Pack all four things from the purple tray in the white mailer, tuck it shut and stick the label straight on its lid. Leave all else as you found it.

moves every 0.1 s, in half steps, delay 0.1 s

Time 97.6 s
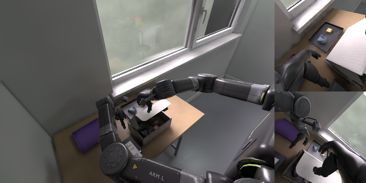C540 R503631370496600505440493580054t515512624i524581625m506581625r490540566l479539559e587606386 L471665371535589472513466407090t515506625i524401626m506400626r490459566l478461559e480607289

hold
R503510500 L520520497500502500500
R503524500 L537540497
R504534499 L545548494
R504534499 L535534496
R506538497501502501500 L521518496
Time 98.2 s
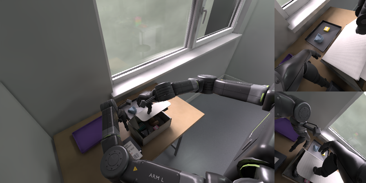C540 R503635370496600505440493580055t515512624i524581625m506581625r490540566l479539559e588608386 L476671371535589471512465407090t515506625i524401626m506400626r490459566l478461559e481610287

R506544497 L511508497
R506548497503500503500
R506548497504500504500 Lm500500499
R507548496508500506500t500502500 Li500501500
R510546493510500507500t500503500
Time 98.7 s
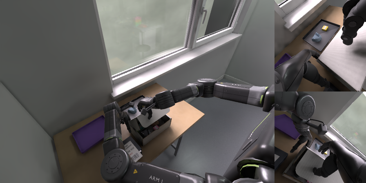C540 R504646370494600507441491580057t515509624i524581625m506581625r490540566l479539559e590615385 L478674370535589471512466407091t515506625i524400625m506401625r490459566l478461559e481612286

R511538491513500510500t500504500e510518499
R511528491517500511500t500505501
R511522491518500513500 Li500502501
R511522489518500513500t500506500
R511520491517502514500t500506500
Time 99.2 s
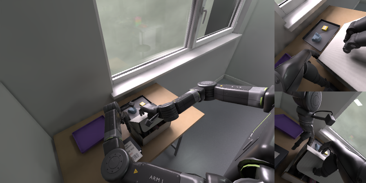C540 R505654367487597518442477578057t515510625i524581625m506582625r490540566l479539559e592619384 L478674370535589471512466407091t515506625i524400625m506401625r490459566l478461559e481612286

R511520491517502514500t500506500
R510520493518500513500t500505500 Li500503500
R510522493517500511500t500505500
R508520494517500511500 L503498500
R508520494516500513500
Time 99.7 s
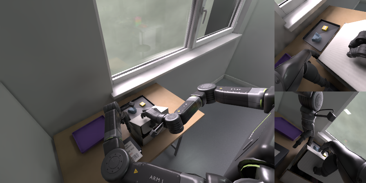C540 R507658365478593530445463575054t515512624i524581625m506582625r490540566l479539559e593623383 L478674370535589471512466407091t515506625i523400625m506401625r490459566l478461559e481612286

R508518494514500511500
R508518494514500511500e499508493
R507518496514500511500 Li501503501
R507518496513500510500
R507516496510500507500t500503500
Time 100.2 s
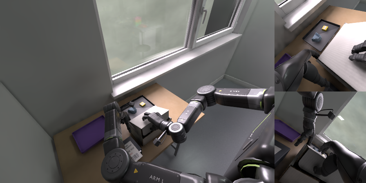C540 R508662364470587540448450570053t515513624i524581625m506582625r490540566l479539559e593625382 L478674370535589471512466407091t515506625i523400625m506401625r490459566l478461559e481612287

R507514496t500502500i500501500m500501500
R508508497497502497500t500501500
R510502499490502493500t500501500i500501500m500501500
R510496499484500490500t500499500i500501500
R510496499484500487500m500501500
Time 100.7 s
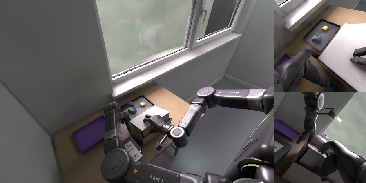C540 R510665362470586541449449569054t515513624i524582625m506582625r490540566l479539559e594628380 L478674370535589471512466407091t515506625i524400625m506401625r490459566l478461559e481612286

R510496499484500487500t499499500i500501500
R510496496486500489500t500498500
Rt500498500
Rt500498500
Ri500498501m499497500 Li499500500
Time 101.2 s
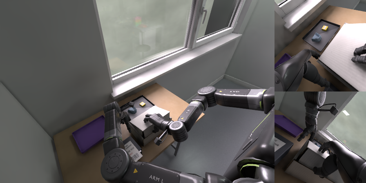C540 R511664362477592531445462574059t515511624i524585625m507585625r490540566l479539559e595627382 L478674370535589471512465407090t515506625i524402626m506401625r490459566l478461559e481612286

hold
Ri500497500 Li500499500
R506502497494500497500t500499500i499498500 Li500498500
R510506493489500492500m500497500e500498503
R513510487483500489500t500498500i499499500m500498500e499500501
R513508484482500487500 Le499494501
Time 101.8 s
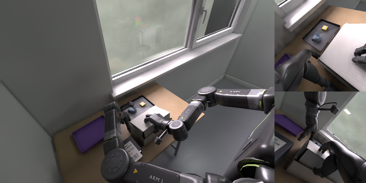C540 R512665361479594528444465575060t515510625i524584626m506585625r490540566l479539559e595627382 L478674370535589471512465407091t515506625i524401626m506401625r490459566l478461559e481612286

R513512484483500489500i500501500m500499500 L492484497503500503500m500501500
R513520484486500489500t500499500m500498500 L472464492507500504500t500495501i500502500m500504500r500500499l501500499
R513530484489500492500t500499500m500498500 L460456475517498506500t500500499i500501500m500503501r500501500l501500500
R513534484492500494500i500501500 L465462451528496508500t500498499i500503499m500503500
R511528489494500497500t500499500 L479472431537492511500t500499499i500503499m500504500r500500501
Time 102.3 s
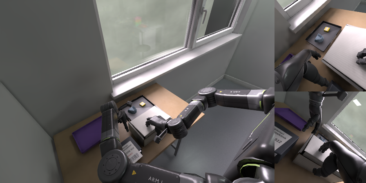C540 R515669358488598516442480579063t515508625i523585626m506587626r490540566l479539559e596629381 L474669369533591476513470405086t515503625i524402626m506403625r490460565l479461559e479609283

R507516493497500497500 L493476422541492513500t500496500i500504500
R506490500t500502500m500498500 L505478424542492511500t500494500i500506500m500505500
R508462506499496499500t501508500i500497500m500496500r500500498l500500499 L514480426541492510500m500504500
R510448518499492499500t501513499i500494500m500494499r500500497l501500497 L521482428540490511500t500495500i500505500m500505500
R513456532497486497500t501520497i500490499m500491498r500500497e521468538 L528482429540488511500t500495500i500504500m500504500
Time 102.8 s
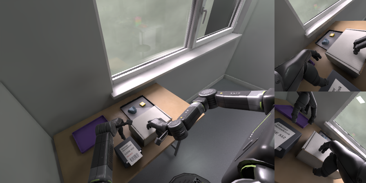C540 R516669356490599514440483578057t515512625i523585626m506584625r490540565l478539559e597628383 L471664352523597512521507402073t515497624i523410625m506410625r490460566l479461559e475609243

R513476541497482497500t499499500i501500500m500498500r500500502l500500501 L532486433540490511500t500494500i500504500r500500499
R511486545497482497500t499495501i500499500m500500501 L534488438537490508500t500498500i500502500m500502500r500500499
R509490540497482497500t499493501i500498500m500498501 L534492443534492508500t500495500i500506500m500505500r500501500
R507492533497486497500t500503500i500497500m500498500r499500500 L531494457527494507500m500505500r500500501
R507494524499490499500t501511499i500495500m500496499r500500498l501500499 L528498469520496506500t500495500i500505500m500505500
